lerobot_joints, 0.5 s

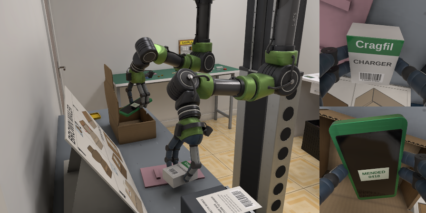R joints -18 -5 116 -41 -104 -102, 437 -176 1050, 4 2 -100, -31 95 0, 65, tips 0 -40 145, 12 41 146, -12 41 146. L joints -3 -6 106 -41 -91 -80, 473 279 988, 26 2 -97, -9 100 -1, 49, tips 0 33 145, 12 -33 147, -12 -33 147. Torso joints 821. Base. Camera 754 809 1376, -37 -87 -32, -91 41 -4
{"right_j1.pos": -18.5, "right_j2.pos": -4.7, "right_j3.pos": 115.8, "right_j4.pos": -41.4, "right_j5.pos": -104.2, "right_j6.pos": -101.7, "right_grip.pos": 51, "right_thumb_x.pos": 0.0, "right_thumb_y.pos": -40.4, "right_thumb_z.pos": 145.0, "right_index_x.pos": 11.5, "right_index_y.pos": 41.2, "right_index_z.pos": 146.3, "right_middle_x.pos": -11.5, "right_middle_y.pos": 41.2, "right_middle_z.pos": 146.5, "left_j1.pos": -2.9, "left_j2.pos": -6.4, "left_j3.pos": 105.8, "left_j4.pos": -41.4, "left_j5.pos": -90.9, "left_j6.pos": -80.0, "left_grip.pos": 39, "left_thumb_x.pos": 0.0, "left_thumb_y.pos": 33.0, "left_thumb_z.pos": 144.7, "left_index_x.pos": 11.5, "left_index_y.pos": -33.1, "left_index_z.pos": 146.6, "left_middle_x.pos": -11.5, "left_middle_y.pos": -32.9, "left_middle_z.pos": 146.7, "t1.pos": 820.5, "forward.pos": 0.0, "left.pos": 0.0, "turn_left.pos": 0.0}

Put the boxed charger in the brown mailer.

{"right_j1.pos": 0.6, "right_j2.pos": -15.2, "right_j3.pos": 125.9, "right_j4.pos": -35.4, "right_j5.pos": -89.8, "right_j6.pos": -105.9, "right_grip.pos": 39, "right_thumb_x.pos": 0.0, "right_thumb_y.pos": -15.9, "right_thumb_z.pos": 140.1, "right_index_x.pos": 11.5, "right_index_y.pos": 19.5, "right_index_z.pos": 143.3, "right_middle_x.pos": -11.5, "right_middle_y.pos": 20.7, "right_middle_z.pos": 143.4, "left_j1.pos": -2.9, "left_j2.pos": -6.1, "left_j3.pos": 105.5, "left_j4.pos": -41.4, "left_j5.pos": -90.9, "left_j6.pos": -80.0, "left_grip.pos": 27, "left_thumb_x.pos": 0.0, "left_thumb_y.pos": 9.3, "left_thumb_z.pos": 137.8, "left_index_x.pos": 11.5, "left_index_y.pos": -13.2, "left_index_z.pos": 142.3, "left_middle_x.pos": -11.5, "left_middle_y.pos": -13.1, "left_middle_z.pos": 142.4, "t1.pos": 820.6, "forward.pos": 0.0, "left.pos": 0.1, "turn_left.pos": 0.0}
